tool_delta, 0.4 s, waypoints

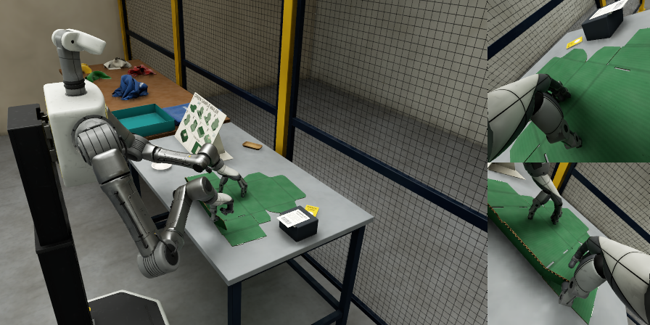R -76 1000 1371, 3 100 5, 73 -5 68, 19, tips 15 25 123, 18 74 123, 7 47 81, -11 44 72. L -39 1045 1616, 1 100 -7, -100 1 -7, 84, tips 10 0 134, 25 -100 136, 6 -101 134, -11 -103 131. Base. Camera 1063, 1 48 88, 100 -2 0

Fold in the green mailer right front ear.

R530542488508505474498t501501500i500500500m500500500r500500500 L499505517499502499498t500498501i500500500m501499502r500500500 B500500500
